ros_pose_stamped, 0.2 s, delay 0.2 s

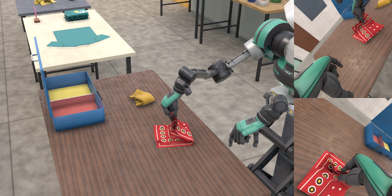R 599 -161 97, -20 6 -98, 92 -33 -21, 0, tips 16 41 126, 19 54 126, 7 45 63, -10 43 56, -22 42 51. L 465 173 138, 0 -1 -100, -89 45 0, 53, tips 15 0 125, 15 -93 126, 7 -43 74, -10 -40 66, -21 -39 60. Base. Camera 1204 1016 960, -33 -80 -50, -92 39 -2
right_pose: {position: {x: 0.5993, y: -0.1611, z: 0.0969}, orientation: {x: -0.813, y: -0.573, z: 0.066, w: 0.085}}
right_gripper: {position: 0.0000}
right_thumb: {thumb_x: 0.0158, thumb_y: 0.0408, thumb_z: 0.1258}
right_index: {index_x: 0.0189, index_y: 0.0538, index_z: 0.1264}
right_middle: {middle_x: 0.0067, middle_y: 0.0448, middle_z: 0.0626}
right_ring: {ring_x: -0.0101, ring_y: 0.0427, ring_z: 0.0560}
right_little: {little_x: -0.0220, little_y: 0.0419, little_z: 0.0509}
left_pose: {position: {x: 0.4652, y: 0.1728, z: 0.1382}, orientation: {x: 0.524, y: -0.852, z: 0.003, w: 0.003}}
left_gripper: {position: 0.0530}
left_thumb: {thumb_x: 0.0153, thumb_y: -0.0002, thumb_z: 0.1247}
left_index: {index_x: 0.0150, index_y: -0.0931, index_z: 0.1256}
left_middle: {middle_x: 0.0065, middle_y: -0.0432, middle_z: 0.0744}
left_ring: {ring_x: -0.0101, ring_y: -0.0397, ring_z: 0.0656}
left_little: {little_x: -0.0211, little_y: -0.0390, little_z: 0.0595}
base: {forward: 0.0000, left: 0.0000, turn_left: 0.000}

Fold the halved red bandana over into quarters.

right_pose: {position: {x: 0.6284, y: -0.1728, z: 0.0622}, orientation: {x: -0.806, y: -0.563, z: 0.110, w: 0.146}}
right_thumb: {thumb_x: 0.0165, thumb_y: 0.0582, thumb_z: 0.1200}
right_index: {index_x: 0.0190, index_y: 0.0371, index_z: 0.1203}
right_middle: {middle_x: 0.0067, middle_y: 0.0446, middle_z: 0.0632}
right_ring: {ring_x: -0.0102, ring_y: 0.0424, ring_z: 0.0562}
right_little: {little_x: -0.0214, little_y: 0.0415, little_z: 0.0509}
left_pose: {position: {x: 0.4508, y: 0.1540, z: 0.1336}, orientation: {x: 0.530, y: -0.848, z: 0.003, w: 0.004}}
left_gripper: {position: 0.0529}
left_thumb: {thumb_x: 0.0153, thumb_y: -0.0003, thumb_z: 0.1247}
left_index: {index_x: 0.0151, index_y: -0.0932, index_z: 0.1258}
left_middle: {middle_x: 0.0061, middle_y: -0.0433, middle_z: 0.0738}
left_ring: {ring_x: -0.0102, ring_y: -0.0398, ring_z: 0.0655}
left_little: {little_x: -0.0208, little_y: -0.0389, little_z: 0.0596}
base: {forward: 0.0001, left: -0.0001, turn_left: 0.000}
